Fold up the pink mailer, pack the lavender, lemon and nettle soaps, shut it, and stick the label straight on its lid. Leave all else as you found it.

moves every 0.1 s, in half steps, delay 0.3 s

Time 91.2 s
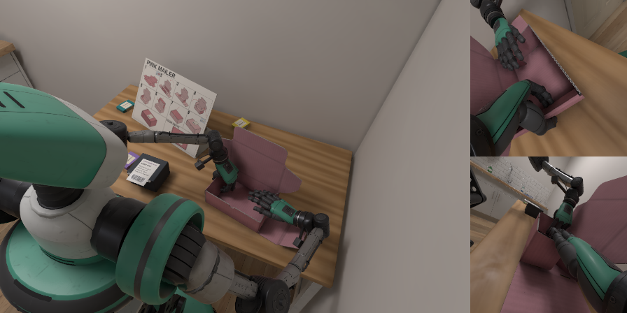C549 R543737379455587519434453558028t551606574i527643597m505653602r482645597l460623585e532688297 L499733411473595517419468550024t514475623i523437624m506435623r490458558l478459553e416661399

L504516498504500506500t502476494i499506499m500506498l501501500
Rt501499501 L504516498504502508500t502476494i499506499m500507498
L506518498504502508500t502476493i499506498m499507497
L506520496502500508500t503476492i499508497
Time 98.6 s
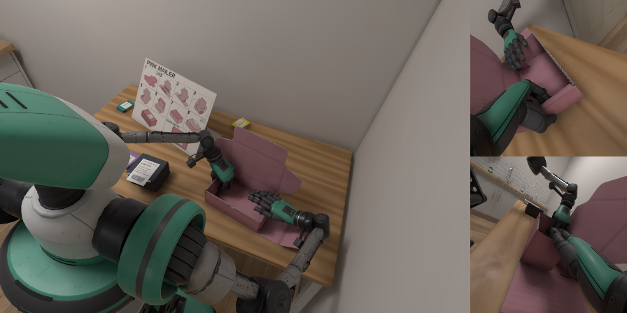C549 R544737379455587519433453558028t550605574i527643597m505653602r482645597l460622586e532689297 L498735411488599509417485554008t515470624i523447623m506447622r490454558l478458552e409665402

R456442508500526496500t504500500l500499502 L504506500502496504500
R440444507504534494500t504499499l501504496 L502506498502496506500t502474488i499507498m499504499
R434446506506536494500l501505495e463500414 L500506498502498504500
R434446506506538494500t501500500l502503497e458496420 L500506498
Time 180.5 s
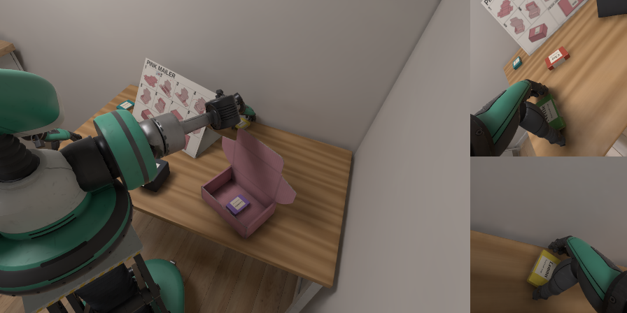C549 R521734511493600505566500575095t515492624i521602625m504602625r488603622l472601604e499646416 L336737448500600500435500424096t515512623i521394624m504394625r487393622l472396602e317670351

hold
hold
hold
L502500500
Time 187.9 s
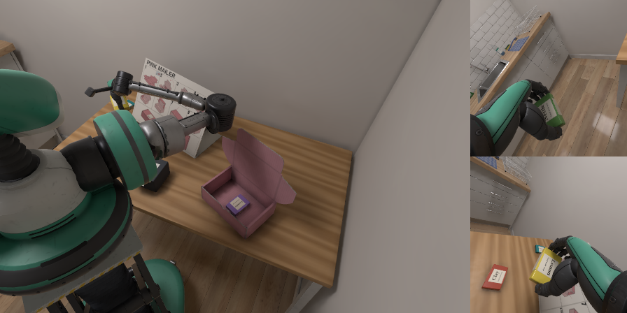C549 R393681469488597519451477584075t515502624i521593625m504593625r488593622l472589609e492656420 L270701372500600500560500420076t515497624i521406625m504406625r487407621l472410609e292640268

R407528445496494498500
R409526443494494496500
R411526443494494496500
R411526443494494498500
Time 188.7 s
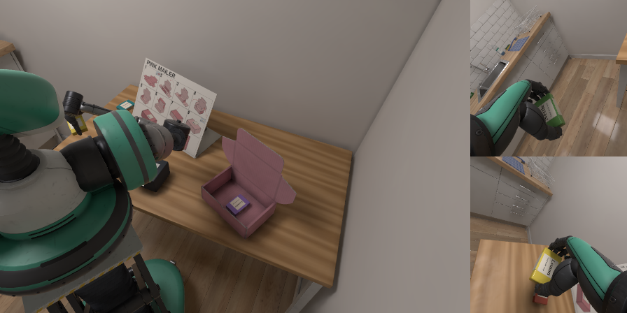C549 R354694446492599511443486581075t515502624i521593625m504593625r488593622l472589609e450681424 L270701372500600500560500420076t515497624i521406625m504406625r487407621l472410609e292640268

R411514439494500496500e405496483
R411512439494498496500e405492475
R411510437492496496500
R409508437492498496500
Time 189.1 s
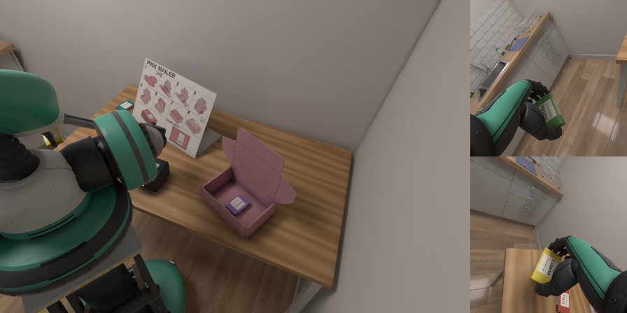C549 R335699433496600506441492580075t515502624i521593625m504593625r488593622l472589609e429682421 L270701372500600500560500420076t515497624i521406625m504406625r487407621l472410609e292640268

R431504452494500498500
R467500476
hold
hold
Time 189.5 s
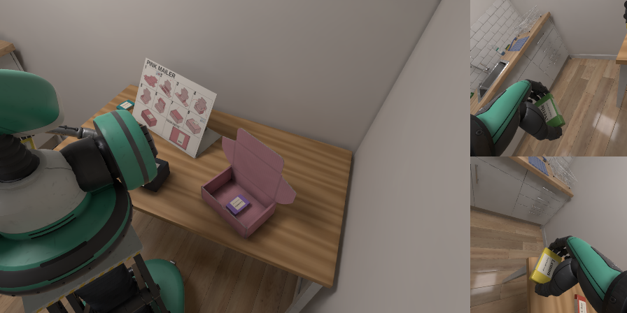C549 R316701419500600501440499580075t515502624i521593625m504593625r488593622l472589609e410679413 L270701372500600500560500420076t515497624i521406625m504406625r487407621l472410609e292640268

Rt499512500i499492501
hold
B500500498
B499499494
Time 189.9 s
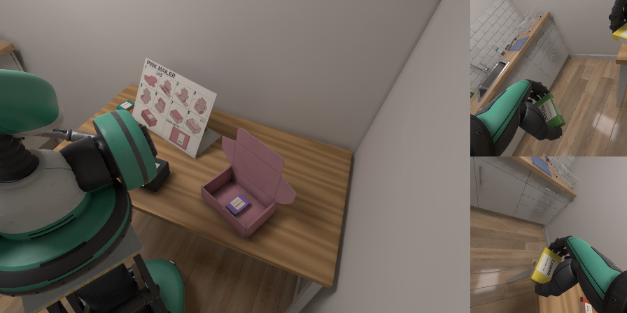C549 R314701418499600500440499580075t515502624i521593625m504593625r488593622l472589609e410679413 L270701372500600500560500420076t515497624i521406625m504406625r487407621l472410609e292640268

B498498486
B496498478
B495497471
B494496464
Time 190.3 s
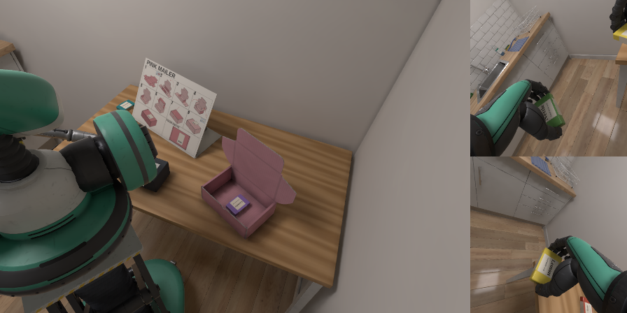C549 R315701419499600500441499581076t514502624i521592625m504593625r488593622l472589609e412679413 L270701373500600500559500419076t515497624i521406625m504406625r487407621l472410609e291640270

R500498498500500498500 B494495457
Rt501513501m500496501 B492495451
B491494445
B490493440
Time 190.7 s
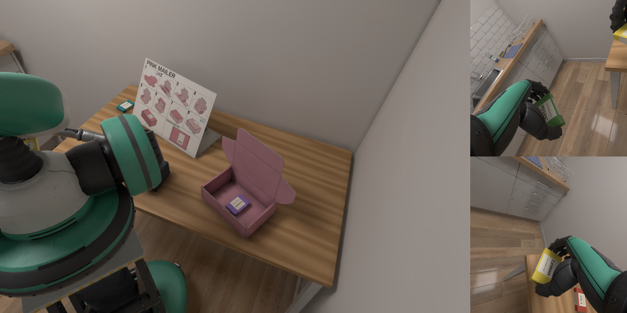C549 R326701426500600500449499586076t514502624i521592625m504593625r488593622l472589609e423679411 L277701384500600500551500414076t515497624i521406625m504406625r487407621l472410609e288640281

B490493434
R502498500 B489493430
B488493426
B487492422
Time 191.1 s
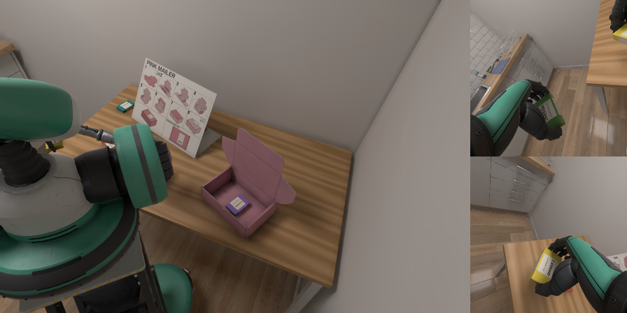C549 R348701436500600500464500593076t514502625i521593625m504593626r488593622l472589609e441679404 L293701404500600500536500407076t515497624i521406625m504406625r487407621l472410609e286640300

B487491419
L502498498 B487491417
B486491416
B486491415
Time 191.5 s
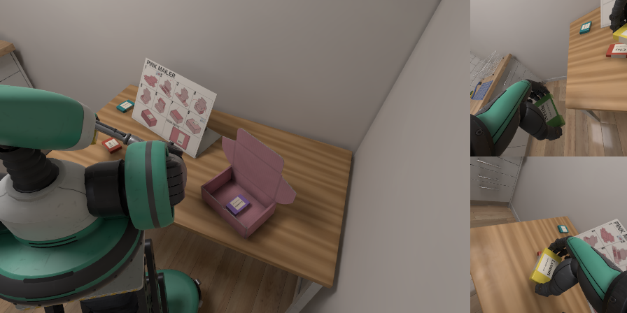C549 R383701444500600500489500599076t514502625i521593625m504593626r488593622l472589609e463679391 L322701427500600500511500401076t515497624i521406625m504406625r487407621l472410609e288640326

B486492415
B486492416
Li499507501m501503500r501503500 B486492417
B487491419
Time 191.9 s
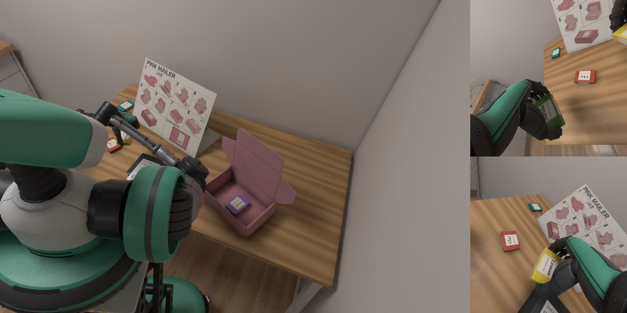C549 R415701444500600500511500599076t514502625i521593625m504593626r488593622l472589609e483679372 L351701440500600500488500401076t515497624i521406625m504406625r487407621l472410609e297640352

B488492421
B488492425
B488492428
B489493433
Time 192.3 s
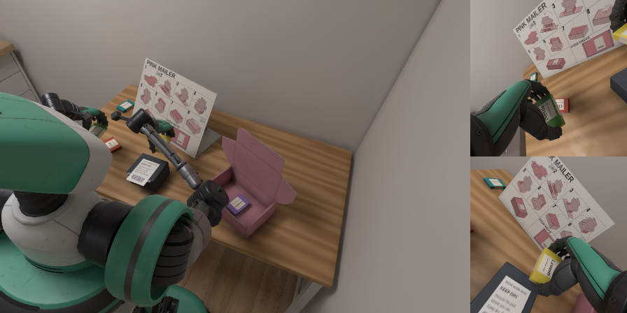C549 R448701435500600500535500594076t514502625i521593625m504593626r488593622l472589609e497679349 L386701447500600500464500407076t515497624i521406626m504406625r488407621l472410609e312640375

B490494438
Rt502512500 B491494443
B492494448
B493495455
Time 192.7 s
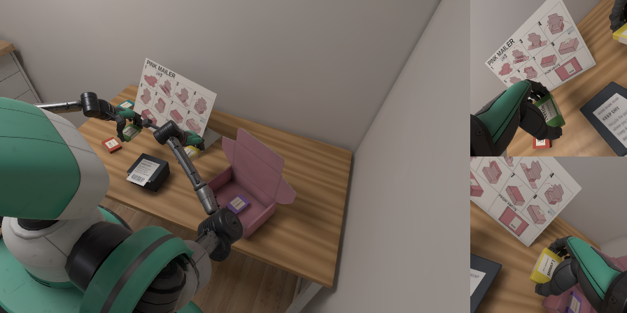C549 R475701421500600500554500584076t514502625i521593625m504593626r488593622l472589609e504679327 L416701446500600500446500416076t515497624i521406626m504406625r488407621l472410609e328640391

B494496462
B495497469
B496497476
Rt499512500 B497498483
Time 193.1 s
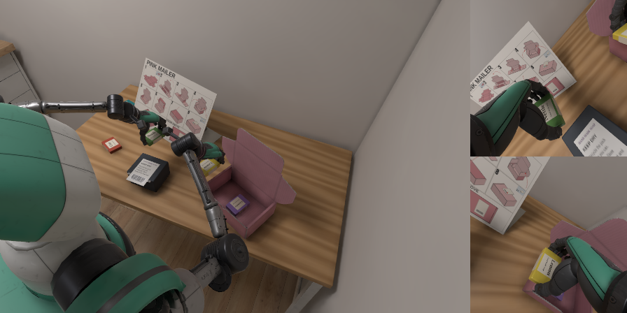C549 R492701408500600500566500576076t516502624i521593625m504593626r488593622l472589609e506679312 L437701442500600500434500425076t515497624i521406626m504406625r488407621l472410609e341640399

B499499490
hold
Lt501486500m500503500
hold
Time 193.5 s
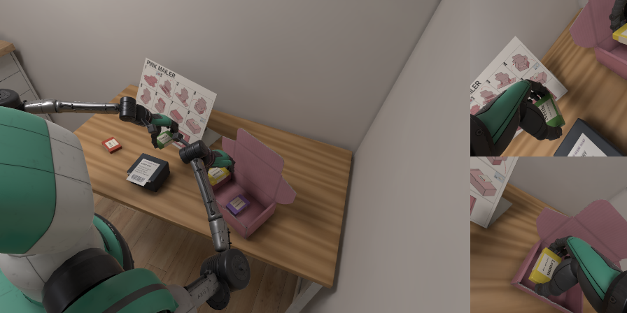C549 R498701402500600500570500571076t515502624i521593625m504593626r488593622l472589609e507679306 L446701439500600500429500430076t515497624i521406626m504406625r488407621l472410609e346640402

hold
hold
R530534510506502504500
R555570519509502511500
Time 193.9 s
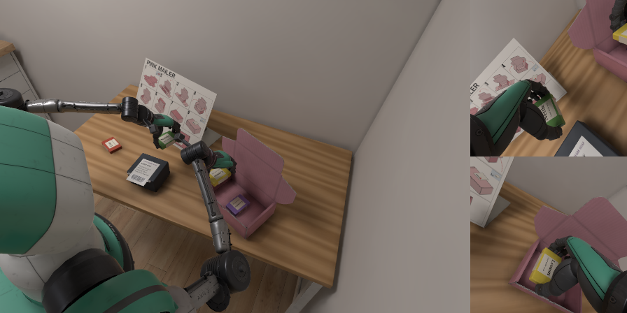C549 R498701402500600500571500571076t515502624i521593625m504593626r488593622l472589609e507679306 L446701439500600500429500430076t516497624i521406626m504406625r488407621l472410609e347640402

R549596515508502508500
R528604508
R510600503502500502500
R502584500 Lt499486500r500503501
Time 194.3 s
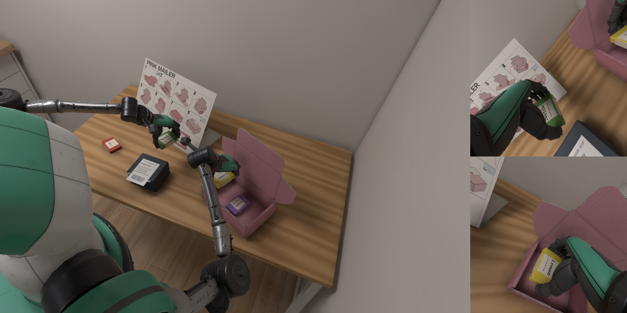C549 R505711404496600503571500570076t515502624i521593625m504593626r488593622l472589609e507682302 L446701439500600500429500430076t516497624i521406626m504406625r488407621l472410609e346640402

R498562500e492510494
R500540500
R502518500 Li500507500r500501500
hold
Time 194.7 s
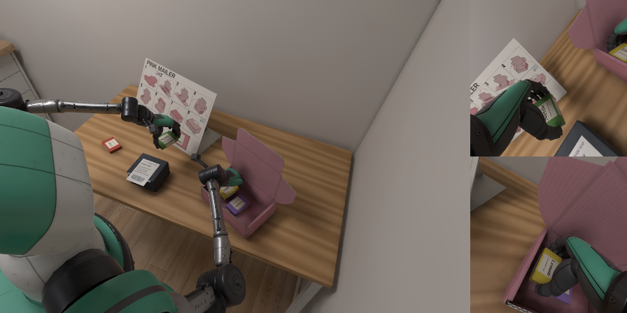C549 R507731405495600504571501570076t515502624i521593625m504593626r488593622l472589609e504686300 L446701439500600500429500430076t516497624i521406626m504406625r488407622l472410609e346640402

hold
hold
R500500500t500506501i500496501m500498500
Rt500501500i500500501m500499500
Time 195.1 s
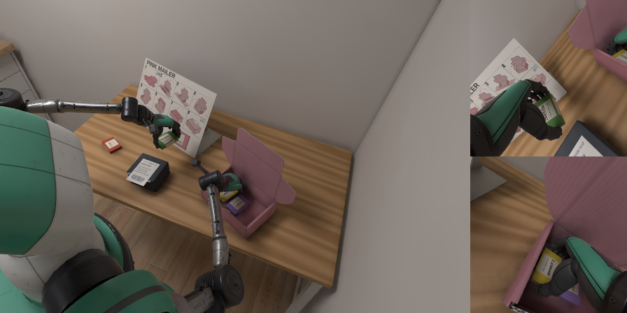C549 R507734405495600505571500570076t515502624i521593625m504593626r488593622l472589609e504687300 L446701439500600500429500430076t515497624i521406625m504406625r488407622l472410609e347640402

Rt500499500i500501500m500501500r500501500l500501500
Rt500499500i500502500m500502500r500502500l500502499
Rt500498500i500502499m500503500r500503500l500503499
Rt500498500i500503500m500504500r500504500l500504499
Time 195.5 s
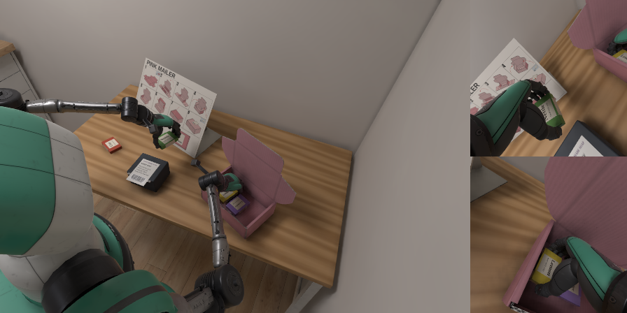C549 R507734405495600505571500570077t514501624i521593626m504593626r488593622l472589609e504687300 L446701439500600500429500430076t515497624i521406625m504406625r488407622l472410609e347640402

Rt500495500i500504500m500507500r500505500l500507497
Rm500507499r500503500l500508497
Rm500506499l499507497
Rm500502500
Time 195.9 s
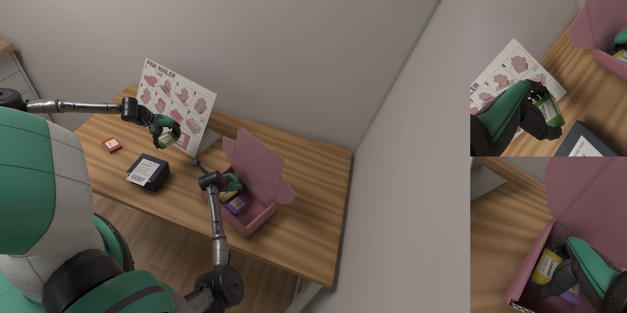C549 R507734405495600505571500570083t514498624i521597625m504596626r488597622l473591608e504687300 L446701439500600500429500430076t515497624i521406625m504406625r488407622l472410609e347640402

Rm500497500
hold
R500482500t501501500
R500452500
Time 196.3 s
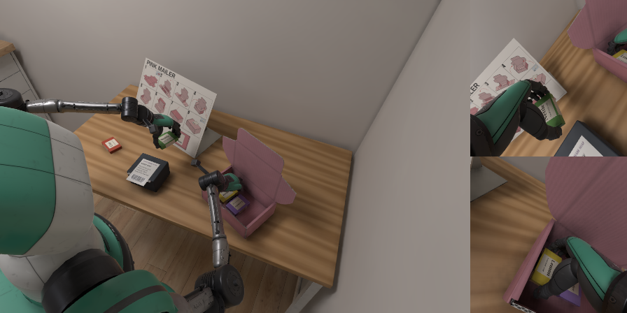C549 R507735405495600505571500570091t514494624i521599626m504601625r487599622l472597606e504687300 L446701439500600500429500430076t515497624i521406625m504406625r488407622l472410609e347640402

R500420498
R502400498
R513404485502498498500
R528432459506490496500e542492458
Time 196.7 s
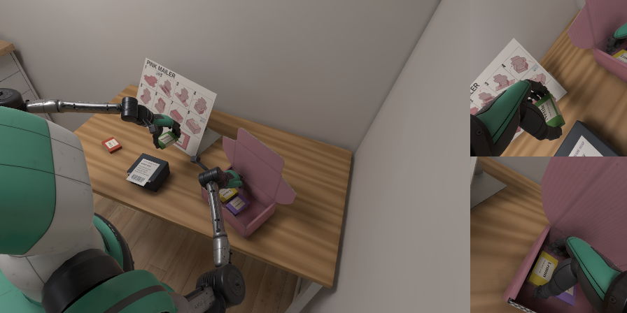C549 R507725405495600505571500570089t515495624i521599626m504599625r487599622l472597606e505685301 L446701439500600500429500430076t515497624i521406625m504406625r488407622l472410609e347640402

R546460432510484495500e555502419 L521500485
R557476415514480493500e556508391 L556500459
R561484407516478493500e551504375 L581500438
R561486407516476493500 L590502435500498500500
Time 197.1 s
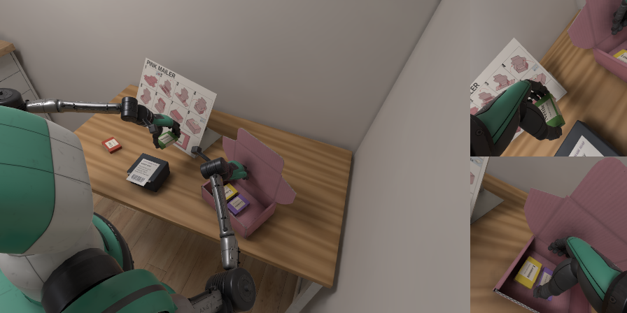C549 R513710398497600509567495574089t515495624i521599626m504599625r488599622l472597606e513683292 L447701438500600500429500430076t515497624i521406625m504406625r488407622l472410609e348641403

R563484411516474495500 L588502437
R565486413516476497500 L586504437t501487501m500503500
R571488416516478497500 L586504437502500500500
R576492420516478497500 L588502435
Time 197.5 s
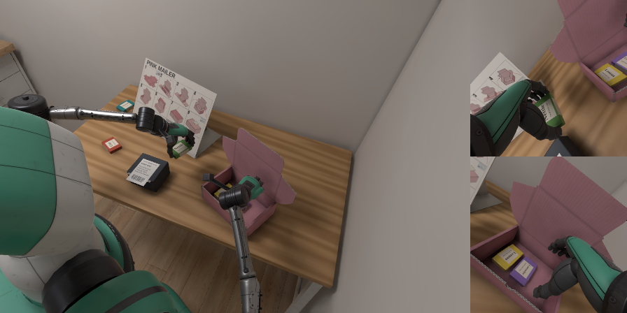C549 R526706379500598521552482584089t515495624i521599626m504599625r488599622l472597606e523682265 L466702425500600499429500429076t515497624i521406625m504406625r488407622l472410609e362651409

R582498428516478499500 L588502435500498500500e602530504
R590506437518478499500 L588504437e602522498
R593512451518478499500 L583504440e597520491
R590520469516482501500 L577504444e589518485
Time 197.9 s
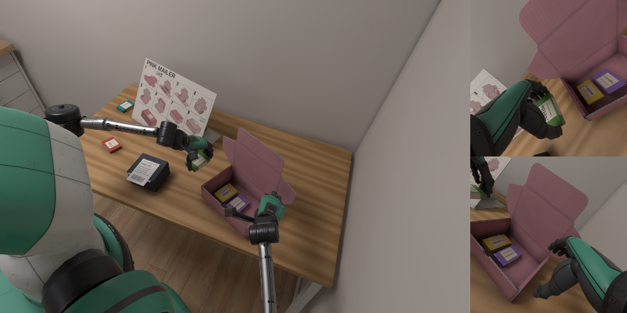C549 R541705362498595532536471589089t515495624i521599626m504599625r488599622l472597606e526670240 L484703411500600500430500429076t516497625i521406625m504406625r488407622l472410609e383659411

R587524485514484501500e497520514 L573502448e583514481
R588536503514482499500e487564549 L577502446e588512475
R581546514514482501500 L581504438500498500500e592510467
R549532513512488501500 L588502437e594504459
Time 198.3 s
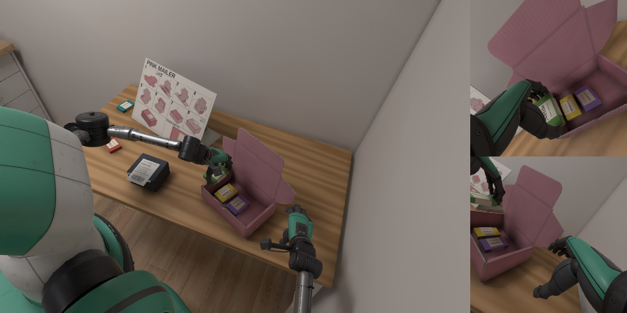C549 R561708355493590542523460589089t515495624i521599626m504599625r488599622l472597606e527665236 L502704399500600500430500428076t516497625i521406625m504406625r488407622l472410609e403663408

R518512505 L588502437e593500451
L586502435e589498445
L578502438e579494444
L548502461
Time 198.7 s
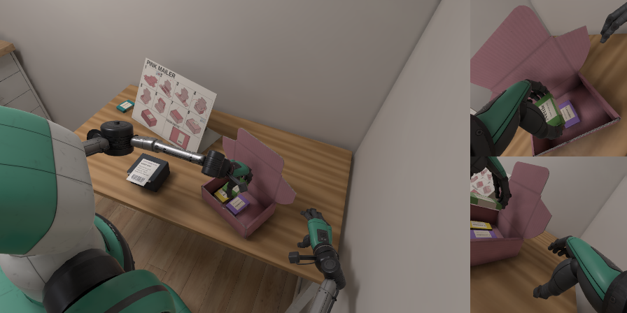C549 R572714357488587548515453587089t515495624i521599626m504599625r488599622l472597606e525675247 L520706386499600500431499428076t516497625i521406625m504406625r488407622l472410609e424664399

L519500487
R498500502 L500500502500498498500
Lt499487500i500507501
L498498502
